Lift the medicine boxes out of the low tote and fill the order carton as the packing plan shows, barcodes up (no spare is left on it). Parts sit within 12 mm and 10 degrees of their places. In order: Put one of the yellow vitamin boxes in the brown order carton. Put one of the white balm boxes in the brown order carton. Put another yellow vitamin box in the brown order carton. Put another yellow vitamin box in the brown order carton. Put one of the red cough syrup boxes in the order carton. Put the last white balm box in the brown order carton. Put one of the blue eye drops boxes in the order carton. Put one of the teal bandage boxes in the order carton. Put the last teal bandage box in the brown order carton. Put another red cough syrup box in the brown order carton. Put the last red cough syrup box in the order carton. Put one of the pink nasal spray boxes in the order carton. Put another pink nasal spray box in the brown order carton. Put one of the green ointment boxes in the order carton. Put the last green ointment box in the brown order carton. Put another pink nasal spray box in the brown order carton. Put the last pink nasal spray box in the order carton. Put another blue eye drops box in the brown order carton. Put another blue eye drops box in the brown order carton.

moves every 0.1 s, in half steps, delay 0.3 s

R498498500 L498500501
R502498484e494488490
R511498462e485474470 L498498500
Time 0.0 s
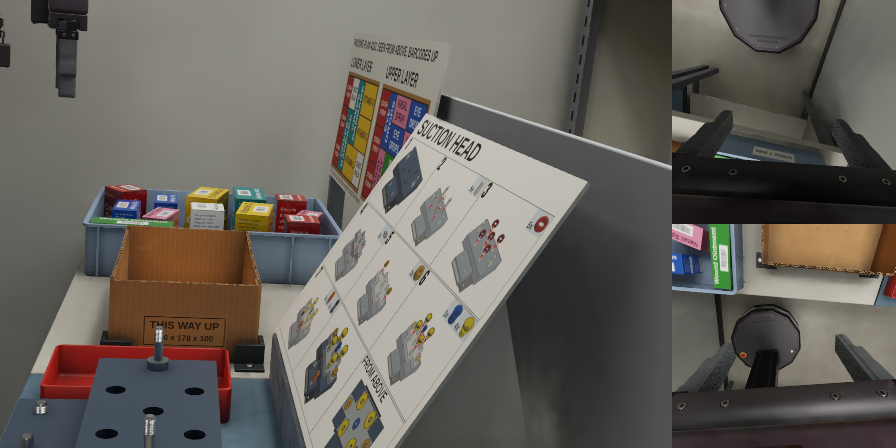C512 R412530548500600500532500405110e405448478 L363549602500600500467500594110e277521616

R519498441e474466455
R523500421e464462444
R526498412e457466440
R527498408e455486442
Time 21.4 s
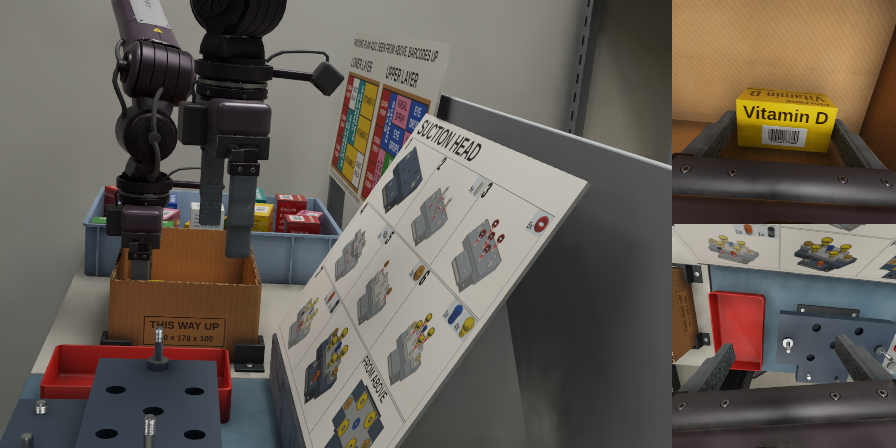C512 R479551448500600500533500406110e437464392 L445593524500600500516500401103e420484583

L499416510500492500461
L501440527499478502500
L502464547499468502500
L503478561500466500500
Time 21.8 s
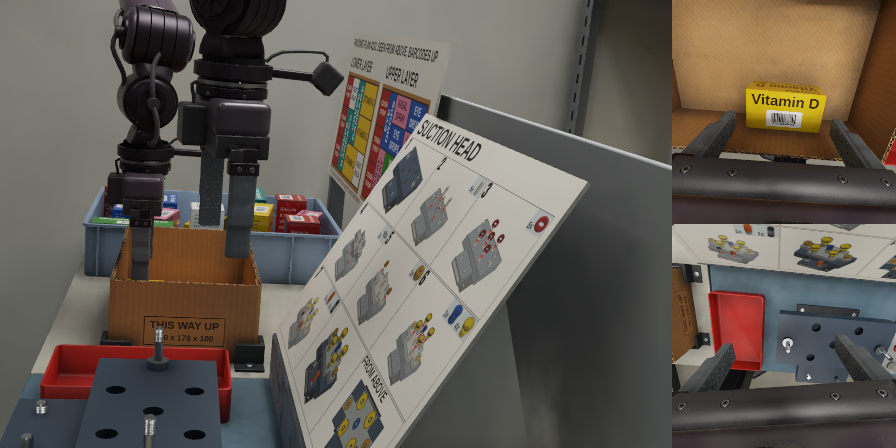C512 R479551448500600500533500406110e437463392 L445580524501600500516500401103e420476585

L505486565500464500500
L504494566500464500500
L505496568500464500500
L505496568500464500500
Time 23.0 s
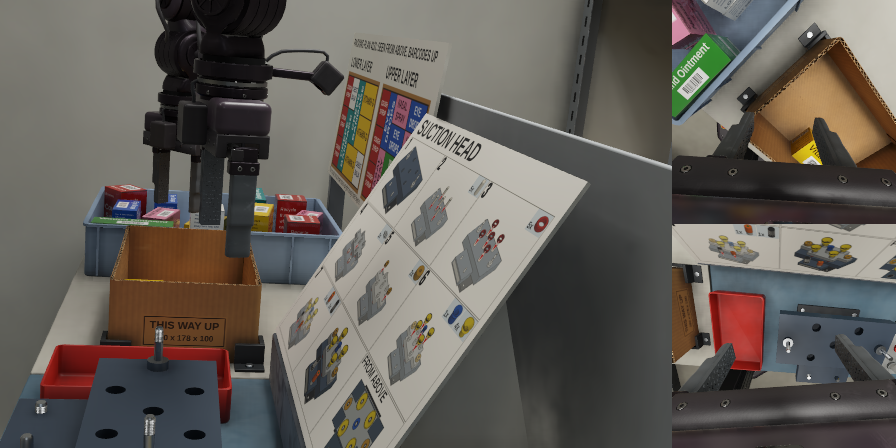C512 R479550448500600500533500406110e437463392 L450569563500600500581500441064e402471612

L505496568500464500500
L505496568500464500500
L505498568500464500500
L505502565500464500500
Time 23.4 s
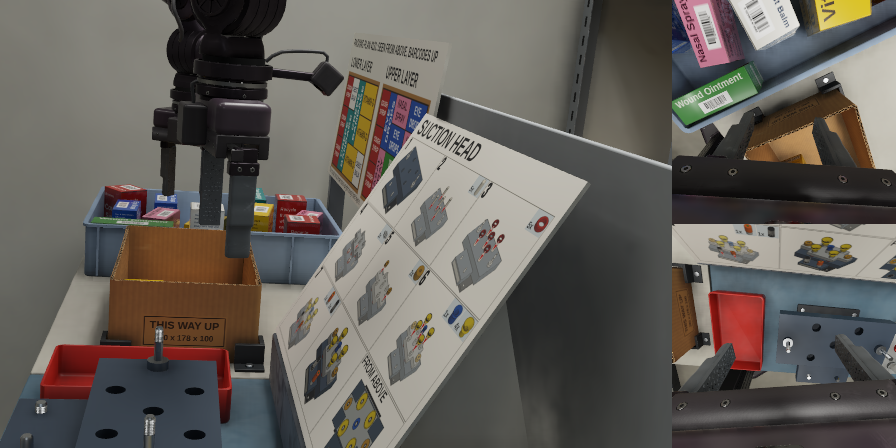C512 R479551448500600500533500406110e437463392 L451568578500600500594500466064e395471617

L505506565500464500500
L505512562500466500500
L504516548501472498500
L501520527501480498500
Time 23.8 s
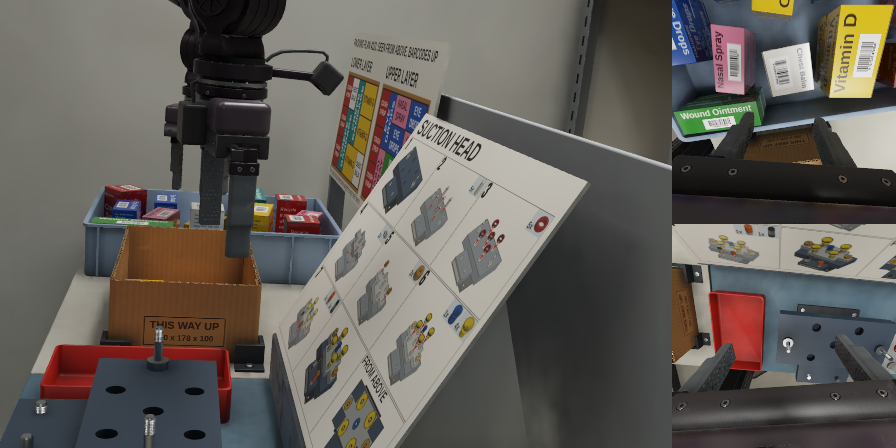C512 R479550448500600500533500406110e437463391 L453568593500600500600500493064e390472620

L498516511500488500500
hold
L498500499
L498498499501500498500e508496497
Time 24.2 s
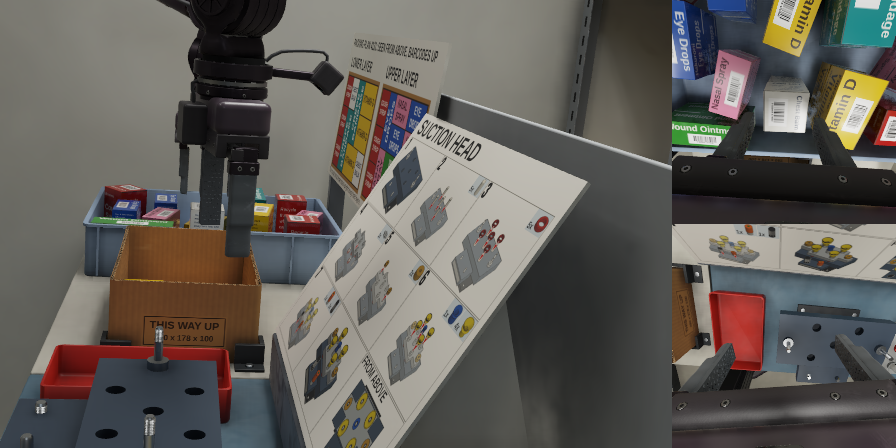C512 R479550449500600500533500406110e437463391 L454572603500600500599500515064e388474621

Le508494497
hold
hold
L498506499
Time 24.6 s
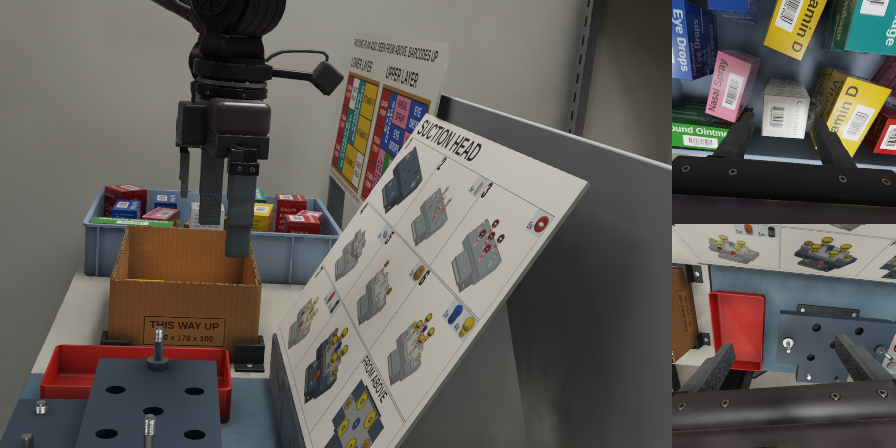C512 R479551449500600500533500406110e437463391 L454573604500600500598500517064e388474621

L500516500500498500500
L499522502
L497524500
L497516500
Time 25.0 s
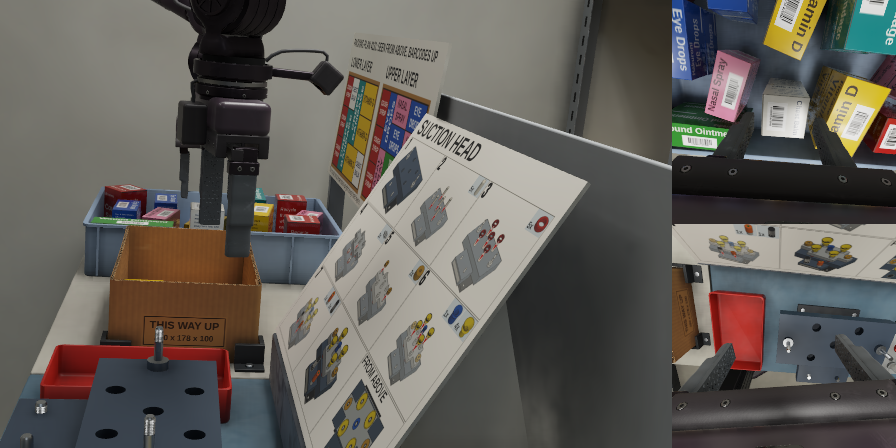C512 R479550449500600500533500406110e437463391 L455574603500600500598500517064e389475621

hold
hold
L497498500500500500483
hold
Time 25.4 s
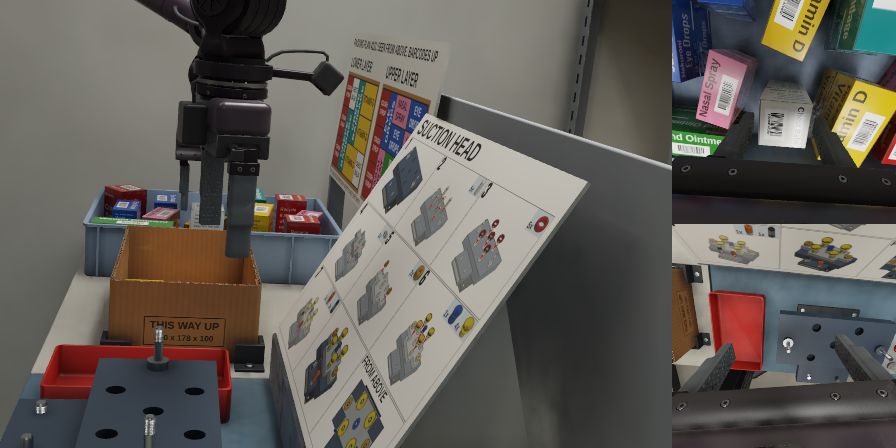C512 R479550449500600500533500406110e437463391 L455578604500600500598500518064e390476620

hold
hold
hold
hold
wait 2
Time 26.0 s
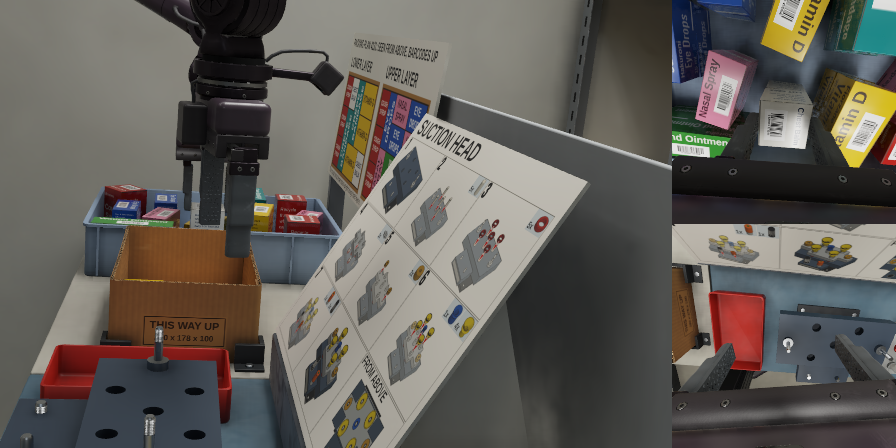C512 R479550449500600500533500406110e437463391 L455578604500600500598500518053e390476620

L496480499
L496458499
L498438499
L497428495
L498436472e507458495
L497454442e522452487
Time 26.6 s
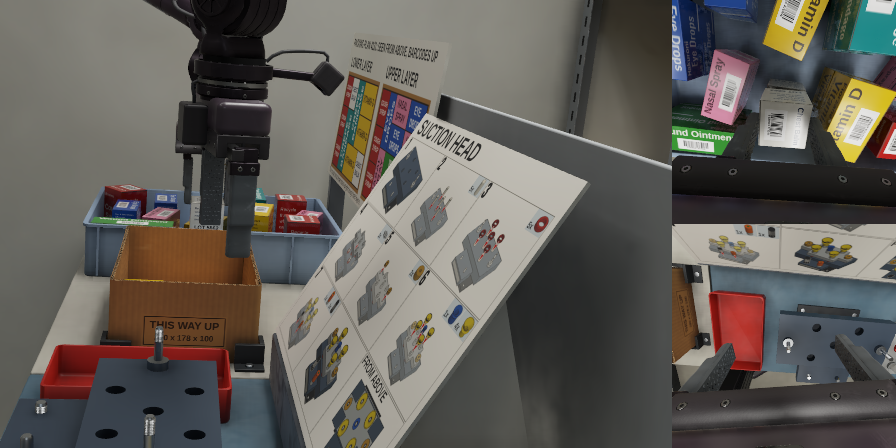C512 R479550449500600500533500406110e437463391 L455572604500600500598500518053e388473621

L498474414500502500500e535466477
L498492395e541488474
L496500388e544502470
L496502388e551498462
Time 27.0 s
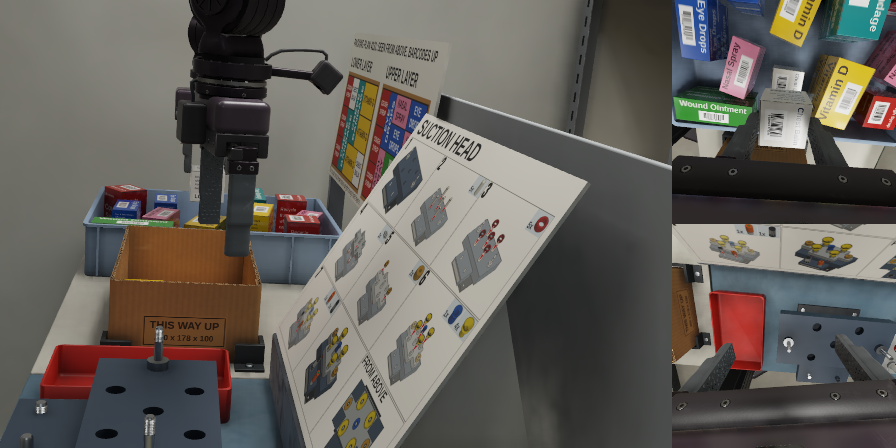C512 R479550449500600500533500406110e437463391 L454561597500600500598500518053e389466621

L496502391e557488452
L494504390e556498450
L494504390498502499500e553510448
L496502391e552512442
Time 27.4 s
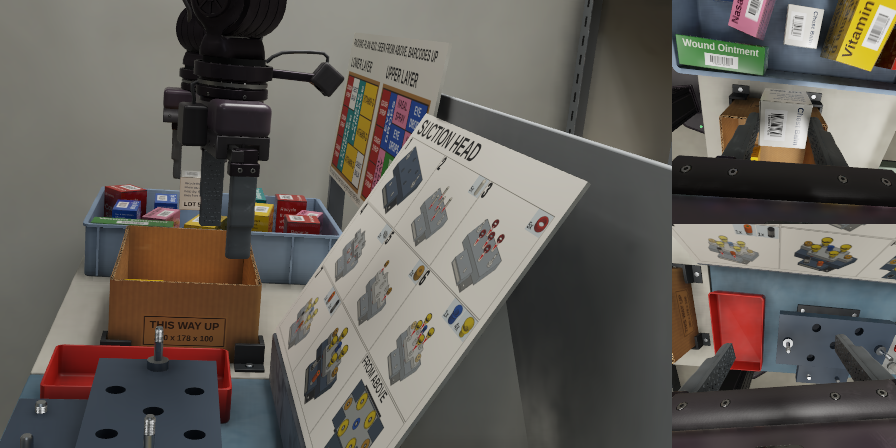C512 R479550448500600500533500406110e436464391 L454560573500600501598500517053e399464614

L496502391e554496428
L494502390e553488417
L494502390e546498418
L496502391
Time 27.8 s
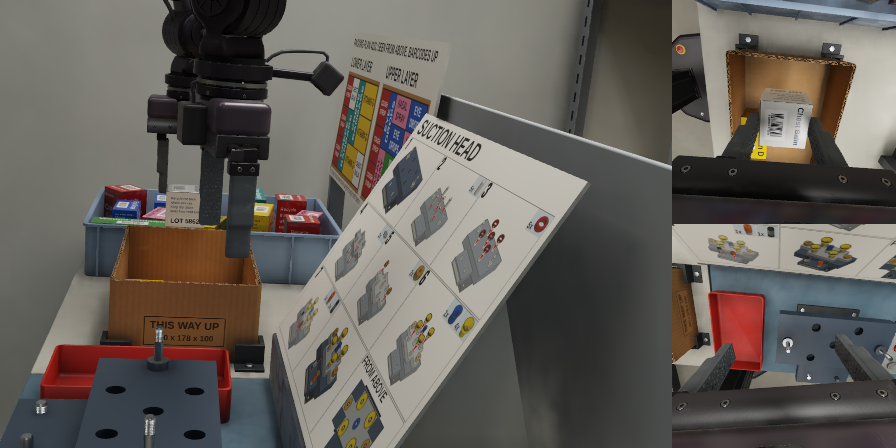C512 R479551448500600500533500406110e437463392 L453561548500600500599500517053e411464602

L495502395
L495500401498502499500
L494502424e519498429
L495500451e510482448
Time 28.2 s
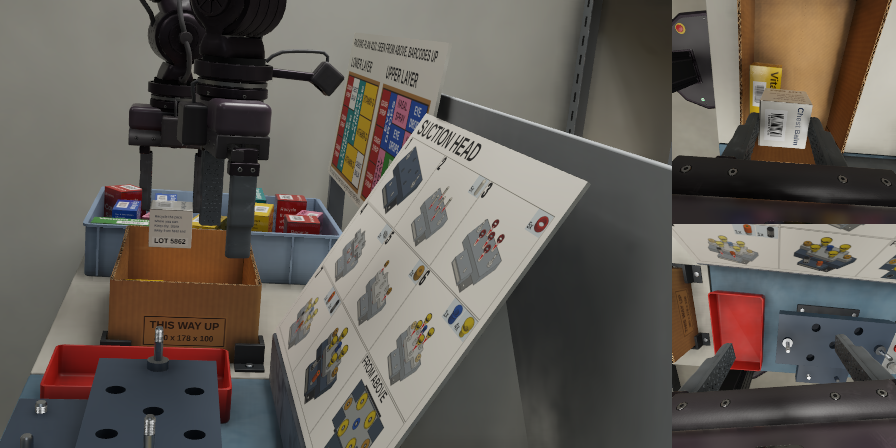C512 R479551448500600500533500406110e437464391 L453562524500600500599500517053e421464584

L497498476e505490470
Le502500489
hold
hold
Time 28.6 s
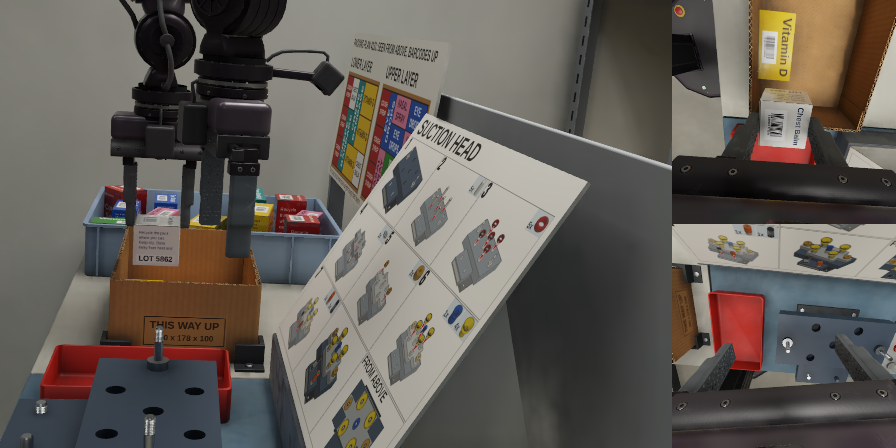C512 R479551448500600500533500406110e437463392 L452563505500600500599500516053e426464568

hold
hold
L497508503
L497522503
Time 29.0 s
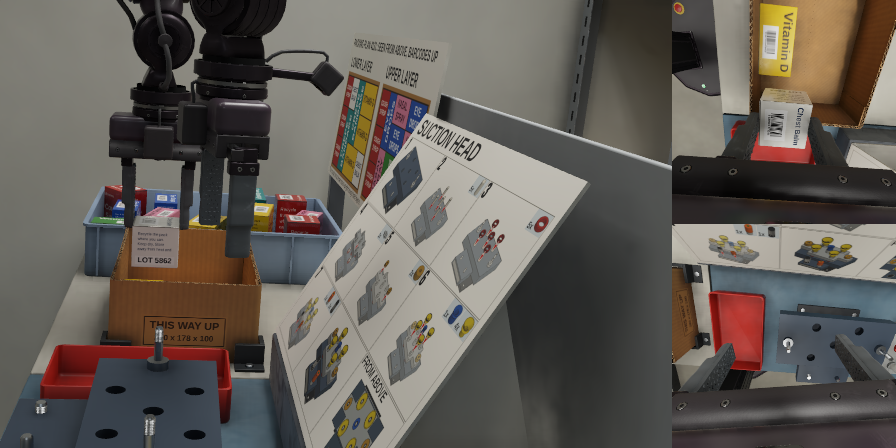C512 R479551449500600500533500406110e437463392 L452563505500600500599500516053e426463568

L497536503
L497546503
L499550502
L497550500
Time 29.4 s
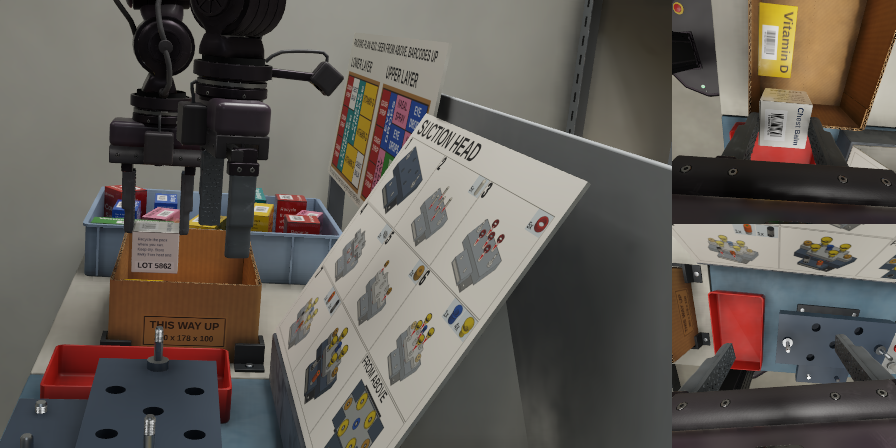C512 R479551448500600500533500406110e437463392 L452567505500600500599500516053e426466567

L497548503
L497548503e503528481
L497548500e501528480
L497544500e499528486
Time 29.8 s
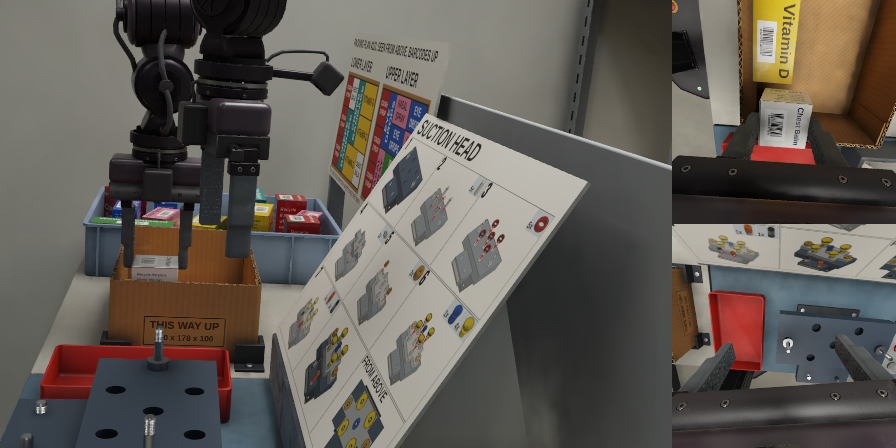C512 R479551448500600500533500406110e437463392 L452577505500600500599500516053e426472565

L497534503e499524489
L497520503e499514492
L497508500
hold
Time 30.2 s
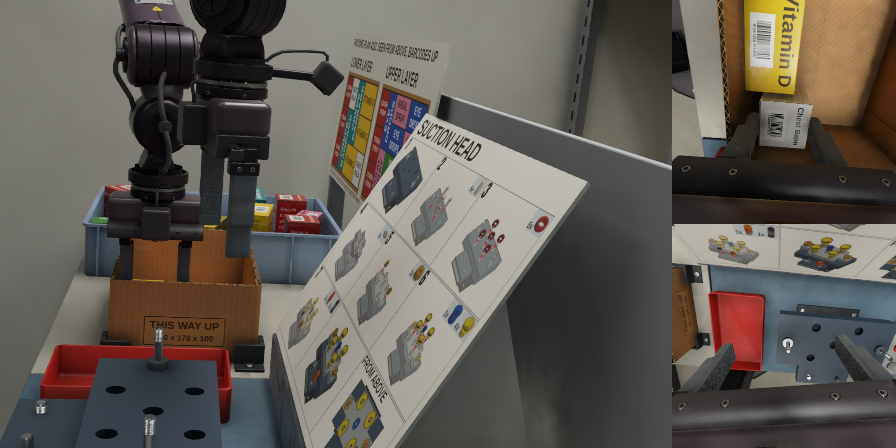C512 R479550448500600500533500406110e437463392 L452588505500600500599500516053e426478563

hold
hold
L497500503500500500515
L497500503500500500506
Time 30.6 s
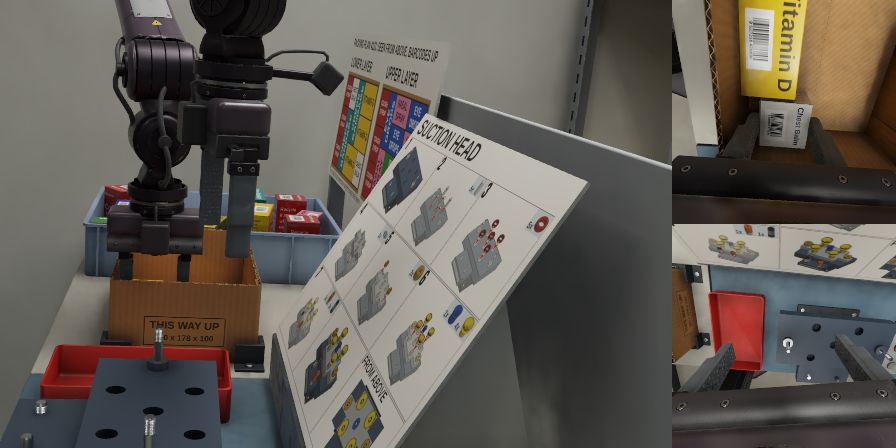C512 R479550448500600500533500406110e437463392 L452591505500600500599500516053e426480562

hold
hold
L497492500
L497480500
L506478502
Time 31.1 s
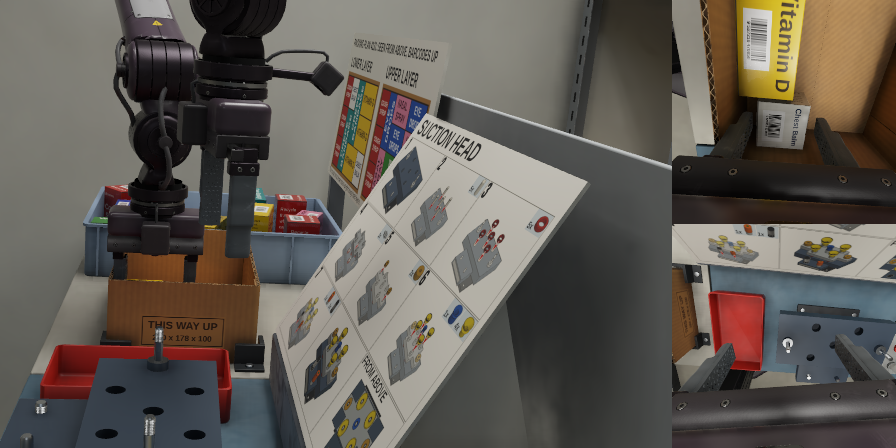C512 R479551448500600500533500406110e437463392 L452591506500600500599500516067e426480562

L522488505
L542496510
L561498512
L563498512
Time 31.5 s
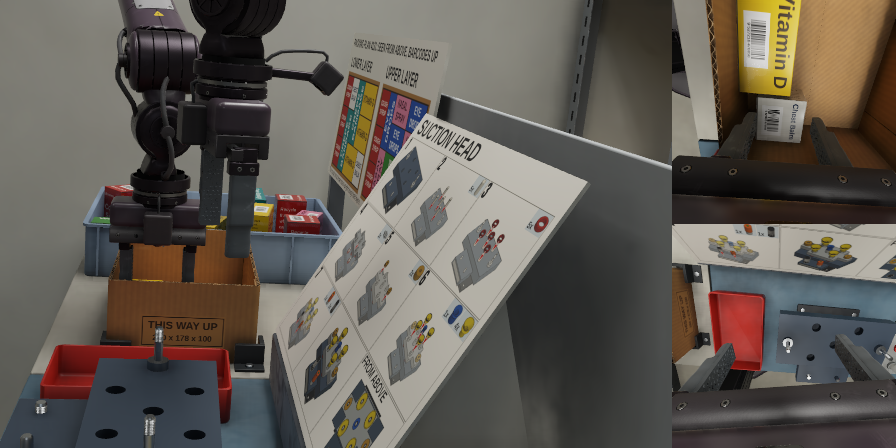C512 R479550448500600500533500406110e437463392 L455588506500600500599500516059e426478562

L550498509
L529510506e497526479
L509534505e493542484
L493538502e493540486
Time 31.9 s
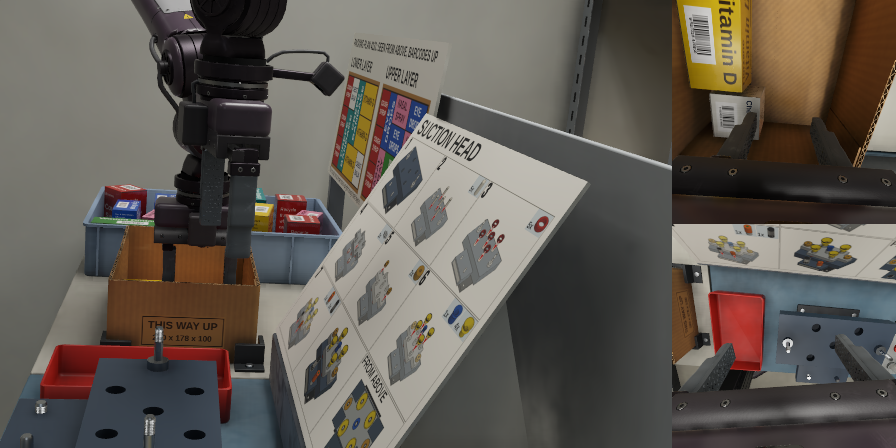C512 R479551448500600500533500406110e437463392 L467588508500600500599500516059e426479558

L480518499e495524503
L476502498e499510507
L476498498e500504506
L480498499
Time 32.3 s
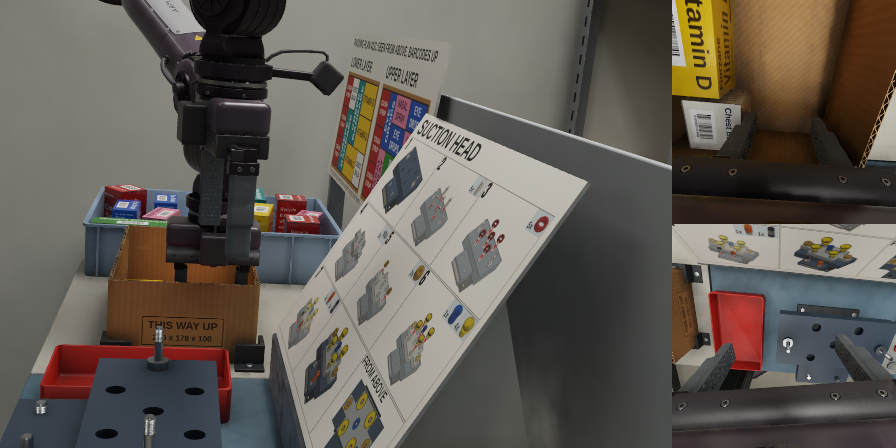C512 R479550448500600500533500406110e437463392 L469594508500600500599500516059e425485555

L486498501
L492498501
hold
hold
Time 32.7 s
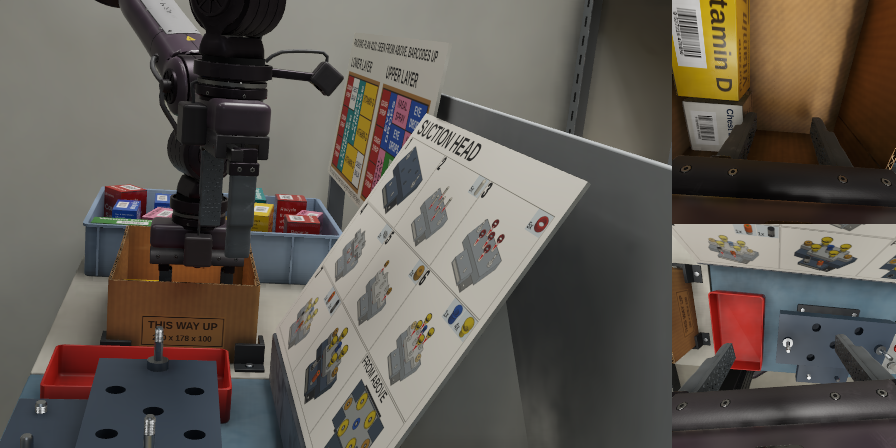C512 R479551448500600500533500406110e437463392 L464594507500600500599500516059e425486558

L499486502
L502470501
L500458503
L497450500
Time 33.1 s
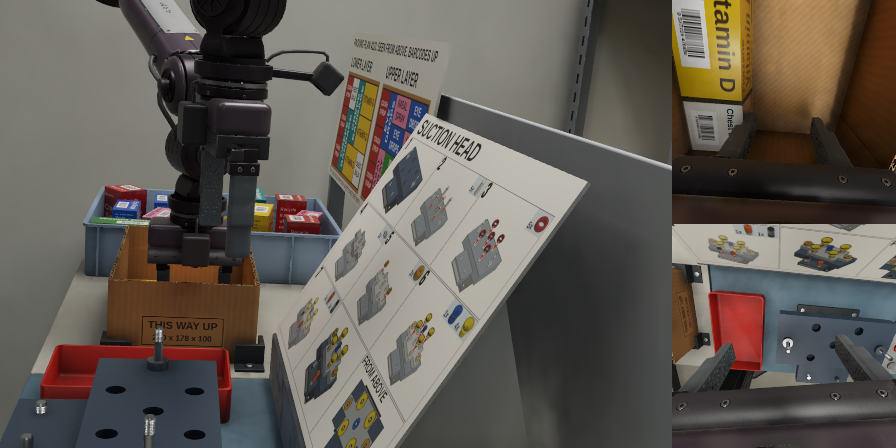C512 R479551448500600500533500406110e437463392 L464594507500600500599500516059e425486559

L499432502
L498420506502502501540
L492430528502514501540
L490452552500526500540
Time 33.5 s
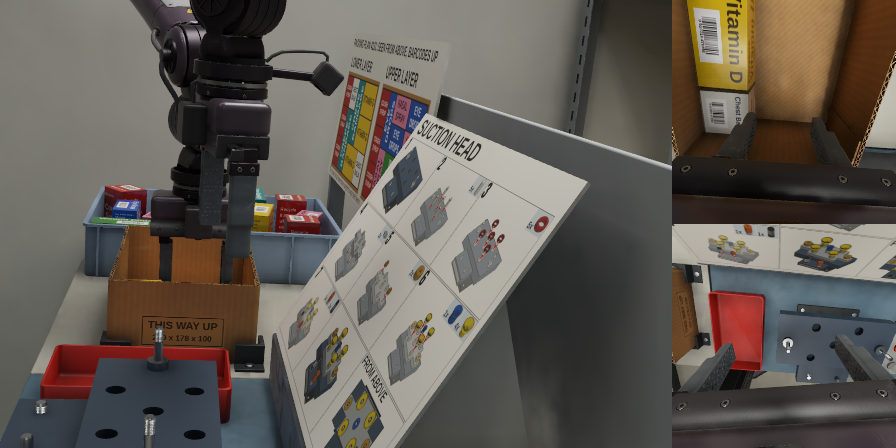C512 R479551448500600500533500406110e437463392 L465584507500600500599500516059e426482561

L489472575499534502540
L488486587499538502540e482468564
L487496592500538500531
L487498592500536500500
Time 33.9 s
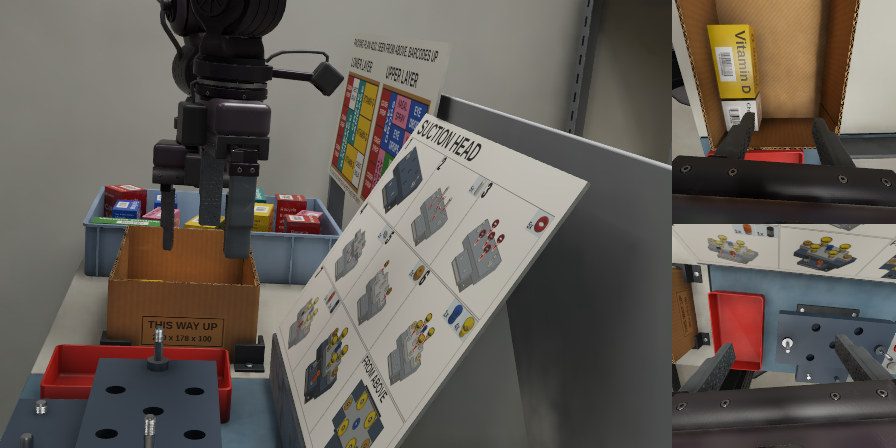C512 R479551448500600500533500406110e437463392 L463570518500600500600500498077e425471574

L487498592502536501500
L486498590502538501500
L486498590500538500500
L486500593500536500500e468476546
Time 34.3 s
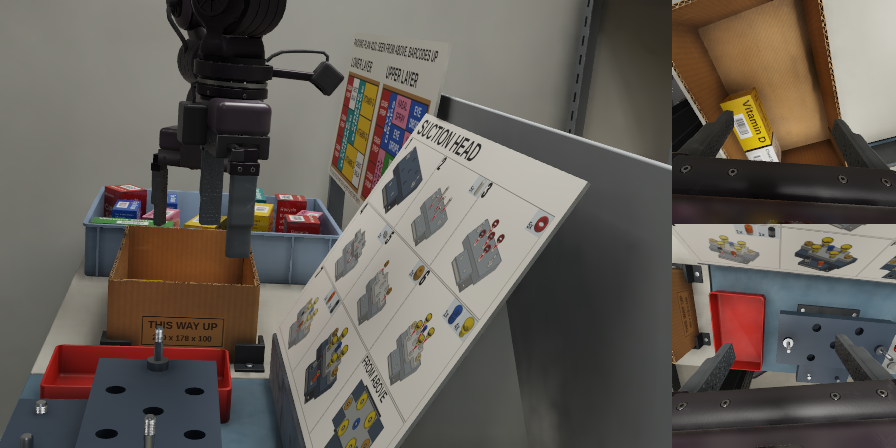C512 R479551448500600500533500406110e437463392 L461570538500600500595500470108e419465589

L489500593500536500500
L488498590500538500500
L486498590500538500500
L486498590502538501500e462498541
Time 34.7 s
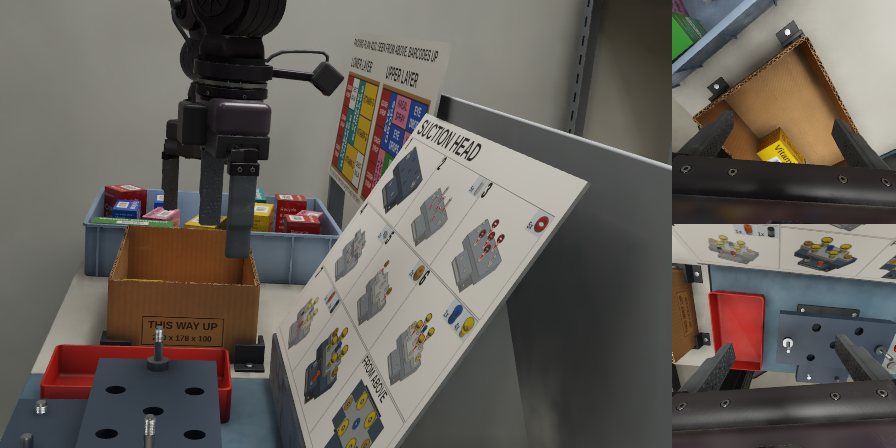C512 R479551448500600500533500406110e437463392 L459570556500600500585500447108e413461598

L487498592502538501500e461514543
L487500592500536500500e459514541
L487500592500536500500e462514536
L487498592500538500500e464512530
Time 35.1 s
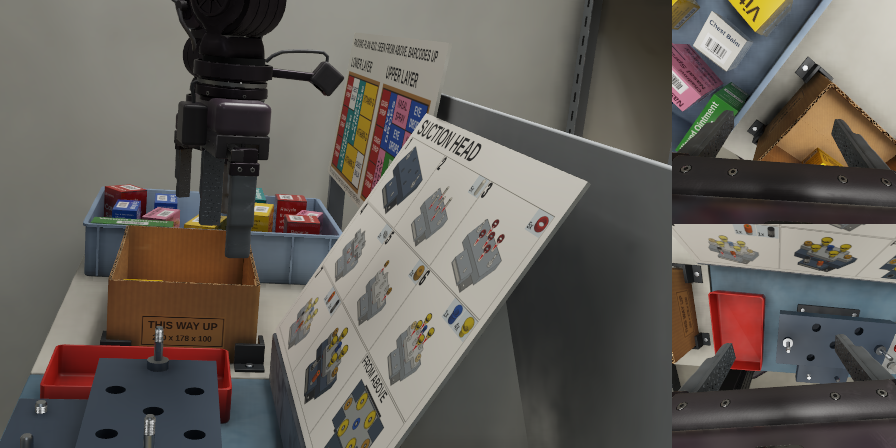C512 R479550448500600500533500406110e436464391 L457570579500600500562500422108e402459610

L486498590500538500500e464512527
L487498592502538501500e472514521
L487498592502538501500e473516519
L487500589500538500500e476512516
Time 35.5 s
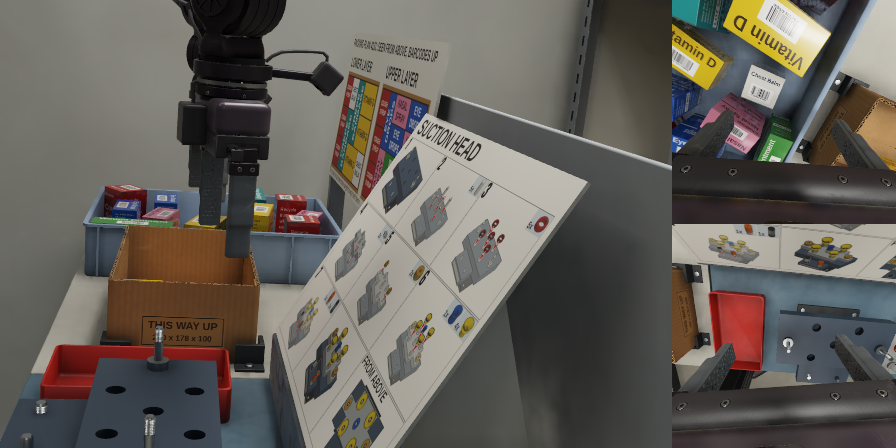C512 R479551449500600500533500406110e436464391 L454570599500600499538500407108e393461618

L486504590500538500500e482512511
L488508587501536498500e489520507
L489520575500534500500e497530503
L490536557500532500500e510528495
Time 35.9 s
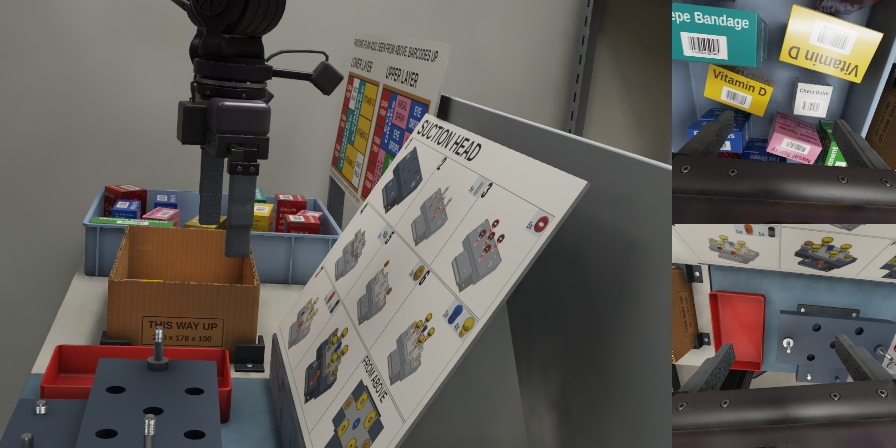C512 R479550449500600500533500406110e437463391 L452570617500600500513500401108e387464621

L494550532503518500500e519530493
L498554509503506500500
L498544499
L498530499
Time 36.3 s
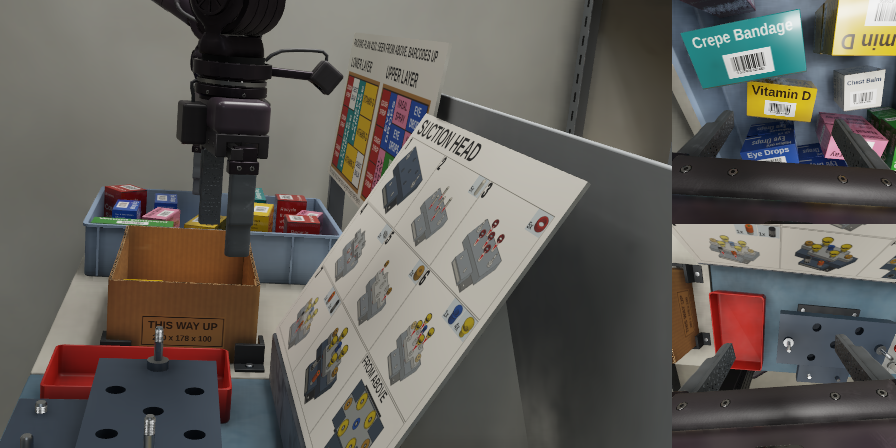C512 R479550449500600500533500406110e437463391 L450576632500600500488500401108e386468623

L497514497
hold
hold
L497498500
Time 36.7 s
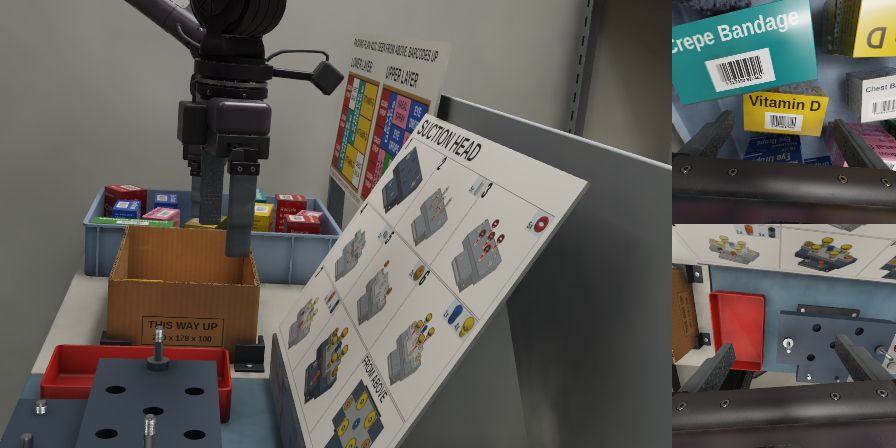C512 R479550449500600500533500406110e436464391 L451585632500600500487500401108e388474621

L497500500
L500506500
L501514498500502500500
L500522500
L500524500
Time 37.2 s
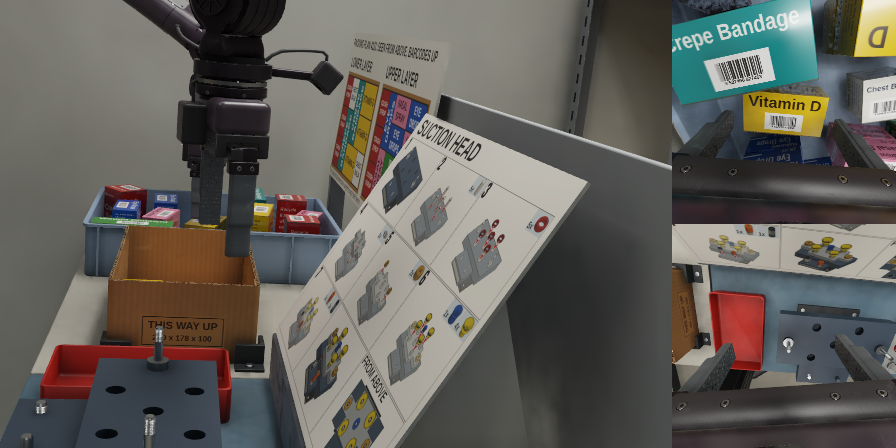C512 R479550449500600500533500406110e436464391 L451586633500600500487500401108e389475621

L498516499
hold
hold
L497498497498500499483
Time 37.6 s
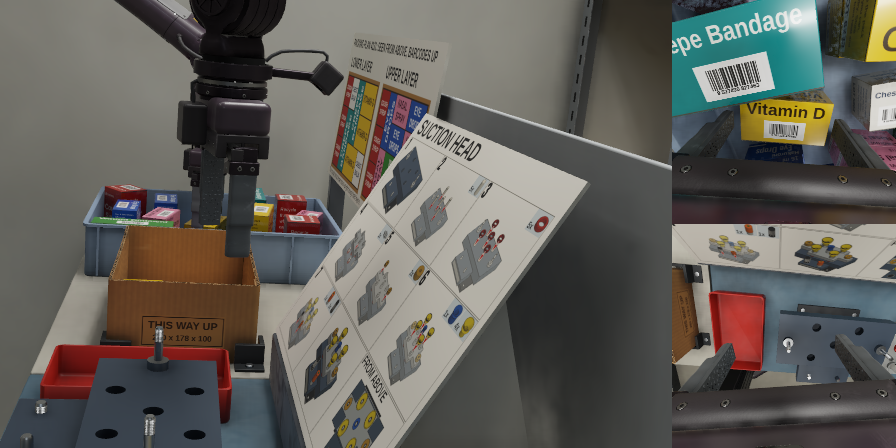C512 R479550449500600500533500406110e436464391 L451590633500600500486500401108e390477620

hold
hold
hold
L497498500
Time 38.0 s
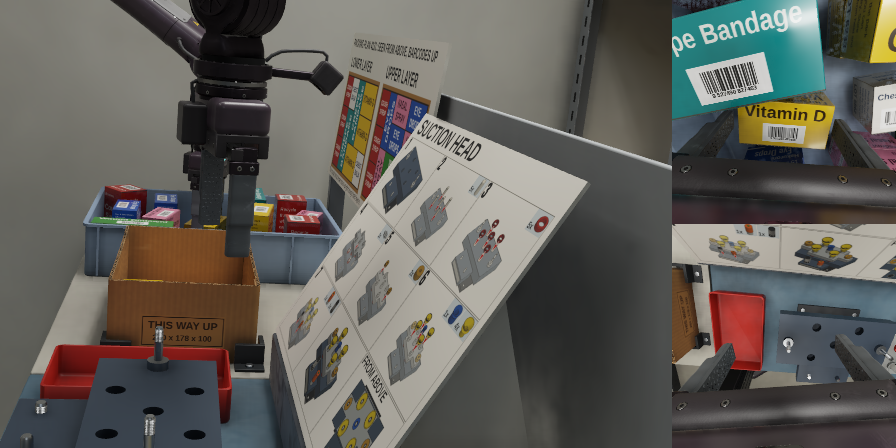C512 R479550449500600500533500406110e436464391 L451591632500600500486500401108e390478620

hold
hold
hold
L497478500
L497454500
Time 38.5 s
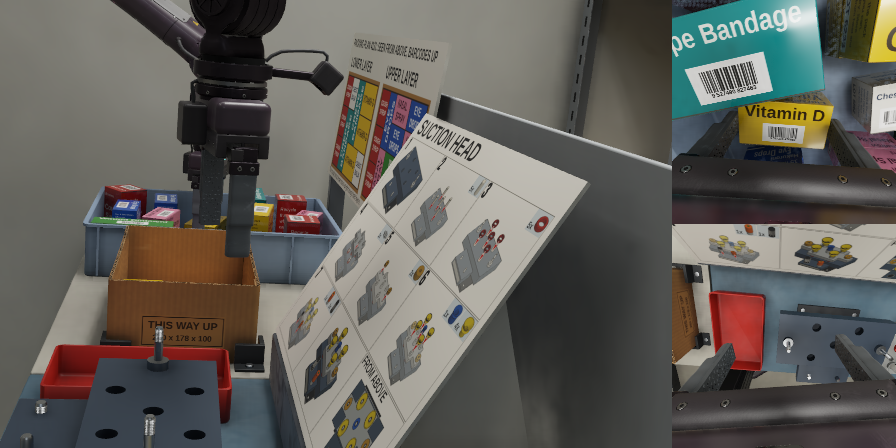C512 R479550449500600500533500406110e436464391 L451591632500600499486499401096e390478620

L498428499
L497412497
L497406497
L498410493
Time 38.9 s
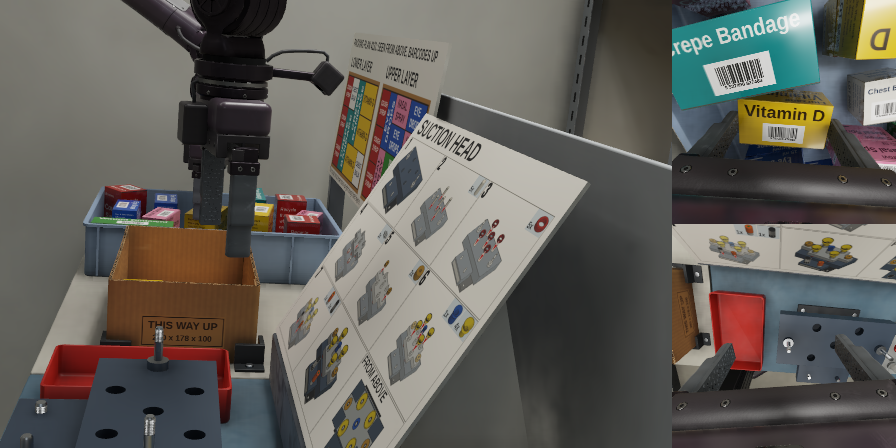C512 R479550449500600500533500406110e436464391 L451584633500600500486500401096e389475621

L504428474502498501500
L509452447502496501500
L515476421500494500500e519488490
L518490402500492500500e533494483
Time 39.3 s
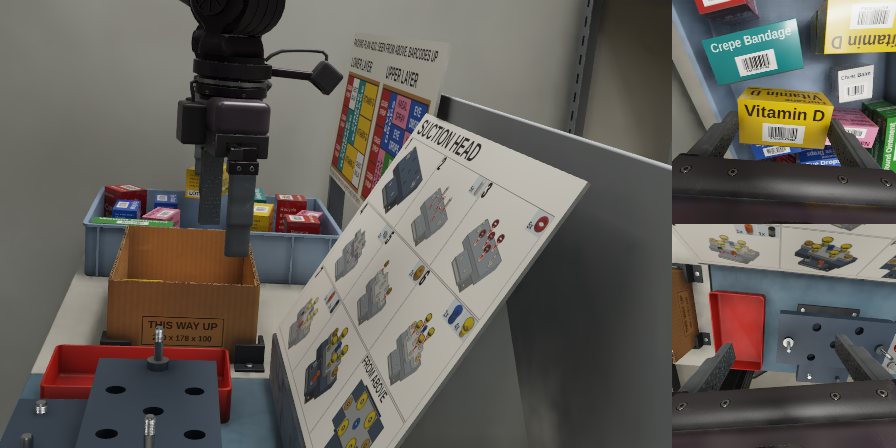C512 R479550449500600500533500406110e436464391 L451563630500600500487500401096e383464624

L519498395500492500500e538500480
L518502397497492500500e539504479
L519502398498492499500
L519502398500494500500
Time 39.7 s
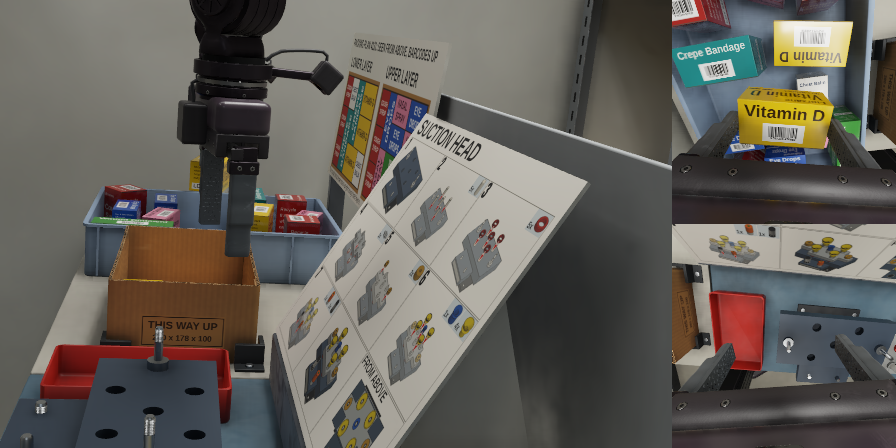C512 R479550449500600500533500406110e437463392 L455560613500600501492501400096e386462622

L518502397500494500500
L518502397498492499500
L518502397498492499500
L518502399500494500500
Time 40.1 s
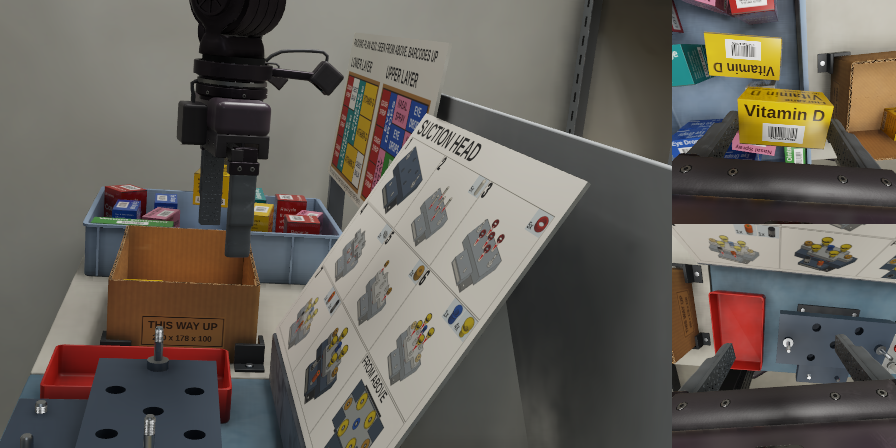C512 R479550449500600500533500406110e437463391 L460561587500600501498501400096e397464615

L518502399500494500500e556498440
L518502397498492499500e555488433
L519500398498492499500e553496427
L518502399500492500500
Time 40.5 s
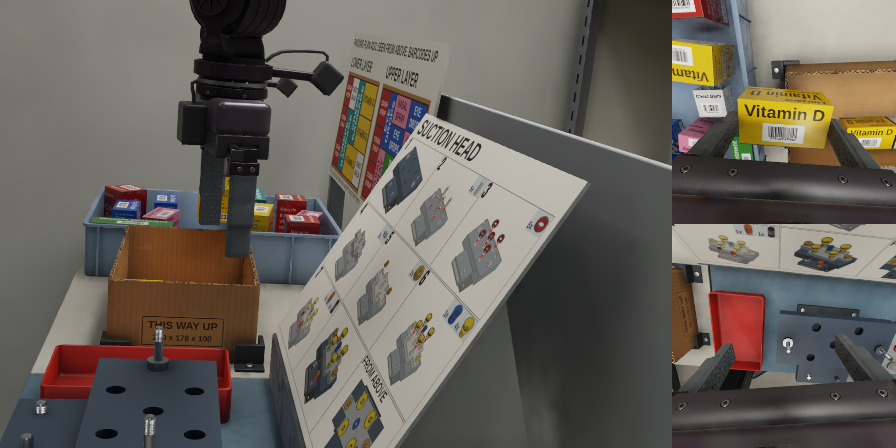C512 R479550448500600500533500406110e437463391 L464562564499600500504500400096e409465604

L518500399498492499500
L515500400498494499500e539504418
L515502402498494499500e535496407
L517500409501494498500
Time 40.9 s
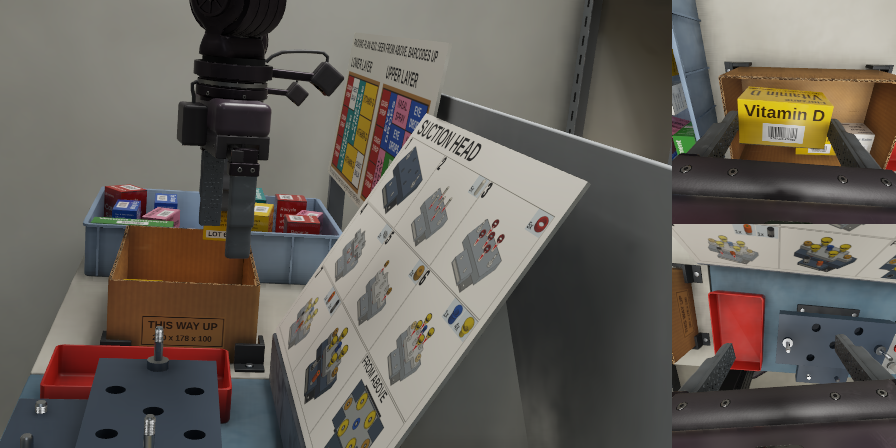C512 R479551448500600500533500406110e436464391 L469562541500600500510500401096e419466589

L512500431501494498500
L507498456498496499500
L500500482
L497498497
